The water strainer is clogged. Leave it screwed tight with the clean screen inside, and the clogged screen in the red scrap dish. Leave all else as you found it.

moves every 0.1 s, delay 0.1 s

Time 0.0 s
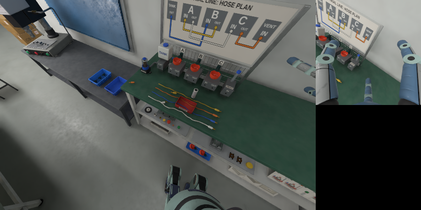C558 R614548311520518596597509478142t500418647i571541647m429541647e529504214

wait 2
B500503499
B501506499
B502508498
B502510497
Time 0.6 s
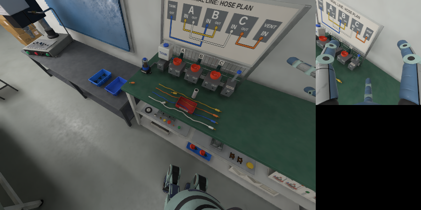C557 R614548311520518596597509478142t500418647i571541647m429541647e530504214

B502513496
B503515496
B504518495
B504520495
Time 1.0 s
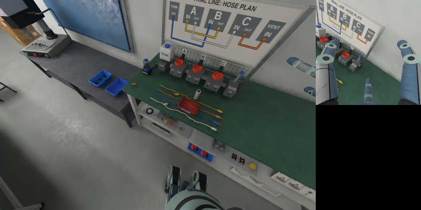C557 R614548311520518596597509478142t500418647i571541647m429541647e530504214

B504523494
B504525493
B505526493
B506528493
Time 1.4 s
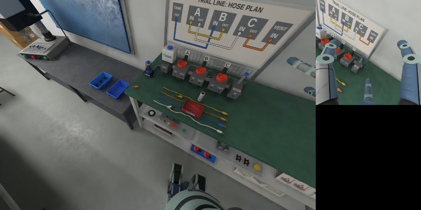C558 R614548311520518596597509478142t500418647i571541647m429541647e531504214

B506530492
B506532491
B506533491
B506534490
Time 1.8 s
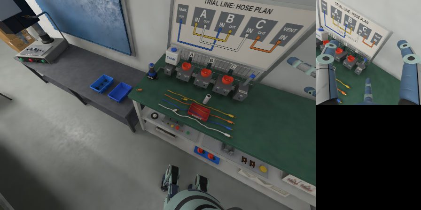C558 R614548311520518596597509478142t500418647i571541647m429541647e531504213

B507536490
B507538490
B508538490
B508538490
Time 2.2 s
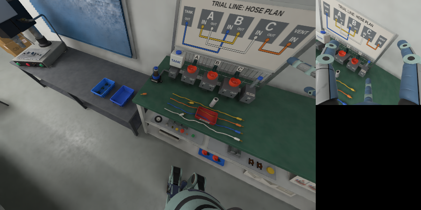C558 R614548311520518596597509478142t500418647i571541647m429541647e532504213

B507538489
B507539489
B508540489
B508540490
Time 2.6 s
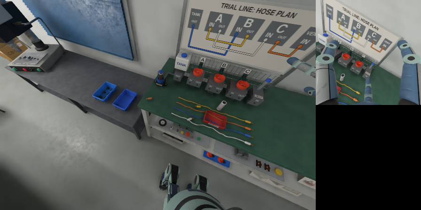C557 R614548311520518596597509478142t500418647i571541647m429541647e532504213

B508539489
B507539489
B507539489
B507539490
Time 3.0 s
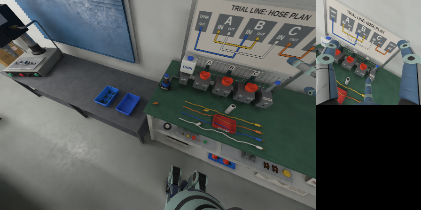C557 R614548311520518596597509478142t500418647i571541647m429541647e529504214

B508538490
B507536490
B507535490
B506534491
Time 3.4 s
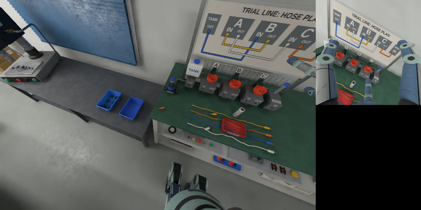C558 R614548311520518596597509478142t500418647i571541647m429541647e531504213

B506533491
B506531492
B506530492
B505528492
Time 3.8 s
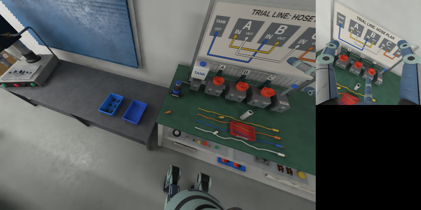C558 R614548311520518596597509478142t500418647i571541647m429541647e531504213

B505526493
B505524494
B504522494
B503519494
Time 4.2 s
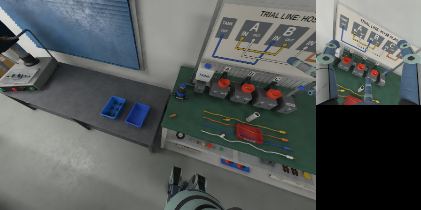C558 R614548311520518596597509478142t500418647i571541647m429541647e530504214

B503517495
B503515496
B503512497
B502510498
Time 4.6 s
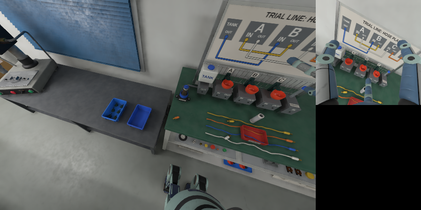C558 R614548311520518596597509478142t500418647i571541647m429541647e530504214

B501507498
B501505499
hold
hold
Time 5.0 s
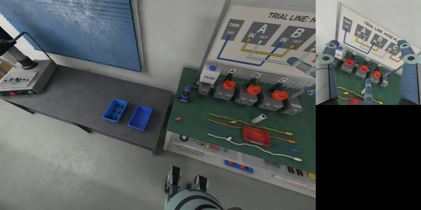C558 R614548311520518596597509478142t500418647i571541647m429541647e530504214

hold
hold
hold
R490508505497497502500t500503500i497498500m503498500
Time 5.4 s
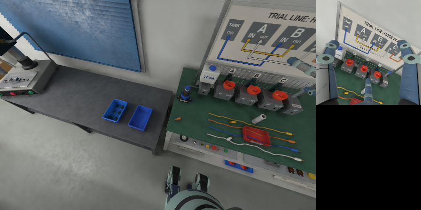C558 R614548311520518596597509478142t500418647i571541647m429541647e530504214

R480517510495494505500t500512500i490494500m510494500
R471524515492492507500i490494500m510494500
R465530518490490507500t500510499i491495499m509495499
R460533521488489507500t500507499i491495499m509495499
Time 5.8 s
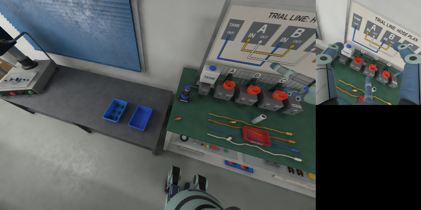C558 R604557316510528595598514486125t500429647i561535647m439535647e531503213

R459535522487489508500t500505500i490495500m510495500
R459535522487489507500t500505500i489494500m511494500
R458536522486489506500t500506500i489494500m511494500
R458535522486489505500t500508500i496497500m504497500
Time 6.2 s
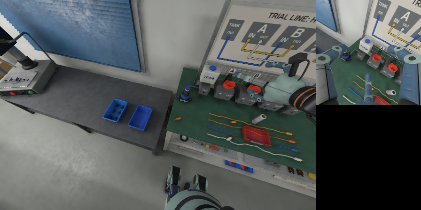C558 R586573325491546589597523498102t500437646i549529647m451529647e539502212

R458535522486490504500t500509500i496497500m504497500
R458535522486490504500t500509500
R457536523486490503500t500499500i495497500m505497500
R458536524485492502500t500508500i483491498m517491498
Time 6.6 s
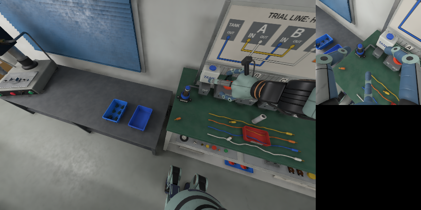C558 R564591336474564573595530507086t500447646i543525647m457525647e551503224

R459535525483493501500t500501500i497499500m503499500
R466532527480497500500t500513499i490494498m510494498
R473529530477502498500t500499500i509505501m491505501
R480525531475507496500t500499500
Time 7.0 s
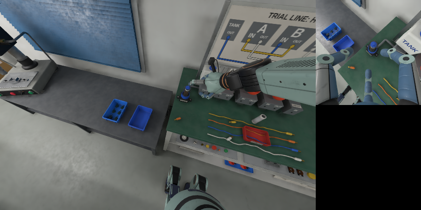C558 R550604346471580553595532504068t500454646i534520646m466520646e555506238

R487520530475511494500
R493517529476514493500
R497515528478515491500
R499513524481514491500
